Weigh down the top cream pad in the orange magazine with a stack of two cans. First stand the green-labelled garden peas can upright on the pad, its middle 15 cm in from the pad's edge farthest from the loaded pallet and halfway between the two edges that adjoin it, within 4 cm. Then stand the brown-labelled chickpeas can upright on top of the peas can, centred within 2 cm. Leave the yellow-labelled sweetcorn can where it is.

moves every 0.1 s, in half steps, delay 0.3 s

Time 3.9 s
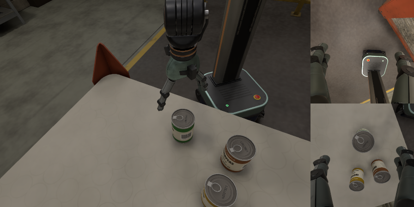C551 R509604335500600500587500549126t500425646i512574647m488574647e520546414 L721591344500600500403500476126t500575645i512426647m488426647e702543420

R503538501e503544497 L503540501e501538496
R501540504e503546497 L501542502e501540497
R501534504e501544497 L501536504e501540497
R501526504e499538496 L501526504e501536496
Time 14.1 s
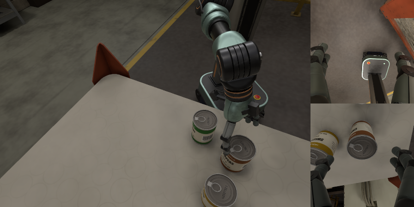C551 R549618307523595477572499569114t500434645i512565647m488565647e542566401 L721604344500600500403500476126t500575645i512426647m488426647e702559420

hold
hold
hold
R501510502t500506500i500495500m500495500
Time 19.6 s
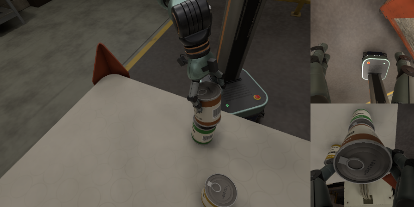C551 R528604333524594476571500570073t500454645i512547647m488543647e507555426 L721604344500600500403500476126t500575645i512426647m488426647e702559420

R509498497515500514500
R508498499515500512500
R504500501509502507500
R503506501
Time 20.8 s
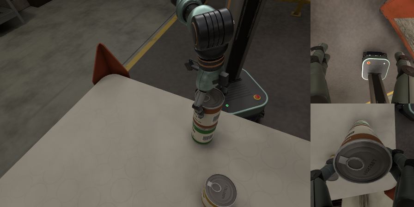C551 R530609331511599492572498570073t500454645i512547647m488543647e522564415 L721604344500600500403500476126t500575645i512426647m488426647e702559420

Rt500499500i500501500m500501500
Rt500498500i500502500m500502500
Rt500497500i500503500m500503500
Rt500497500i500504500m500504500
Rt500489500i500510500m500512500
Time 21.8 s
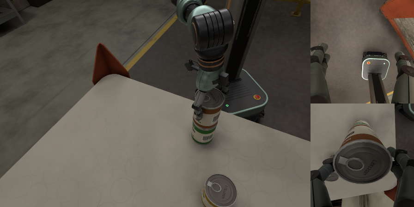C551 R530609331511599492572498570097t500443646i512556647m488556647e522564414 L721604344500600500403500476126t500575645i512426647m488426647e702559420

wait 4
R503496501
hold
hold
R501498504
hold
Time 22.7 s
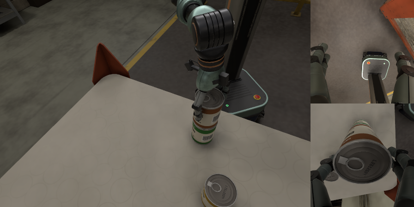C551 R530609331511599492572498570097t500443646i512556647m488556647e522564414 L721604344500600500403500476126t500575645i512426647m488426647e702559420

R501494504t500496500i500504500m500504500
R501480502t500487500i500513500m500513500
R501462502t500486501i500513501m500514500
R501432502t500490501i500512500m500513499
R502408506t500494500i500507499m500507499
R499394515t500496499i500504499
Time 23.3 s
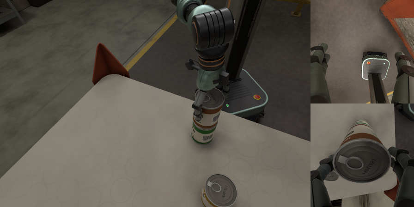C551 R530607331511599492572498570112t500435646i512564647m488564648e522563414 L721604344500600500403500476126t500575645i512426647m488426647e702559420

R497394529
R495406540
R495424546
R495448540
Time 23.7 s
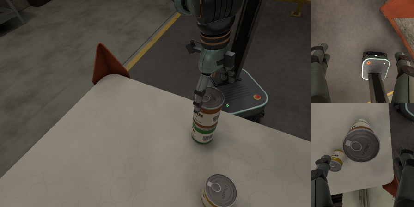C551 R530589332511599492572498570126t500426646i512573647m488574646e516556413 L721604344500600500403500476126t500575645i512426647m488426647e702559420

R497464527
R501482515
hold
R501498504
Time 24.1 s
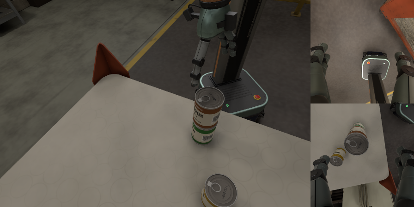C551 R529575340511599492572498570126t500425645i512574646m488574646e508548417 L721604344500600500403500476126t500575645i512426647m488426647e702559420

hold
hold
hold
hold
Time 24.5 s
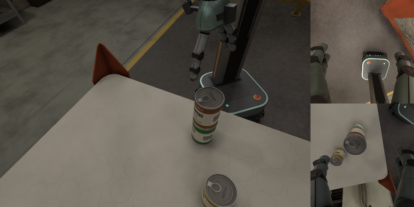C551 R529574341511599492572498570126t500425645i512574646m488574646e507547417 L721604344500600500403500476126t500575645i512426647m488426647e702559420

hold
hold
hold
hold
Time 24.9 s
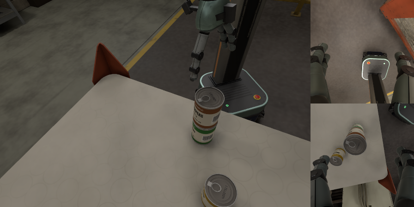C551 R529574341511599492572498570126t500425645i512574646m488574646e507547417 L721604344500600500403500476126t500575645i512426647m488426647e702559420

hold
hold
hold
hold
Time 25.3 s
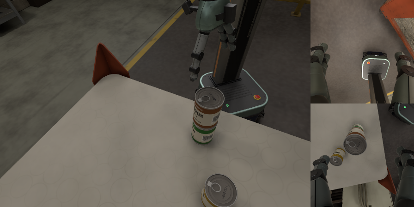C551 R529574341511599492572498570126t500425645i512574646m488574646e507547417 L721604344500600500403500476126t500575645i512426647m488426647e702559420

done
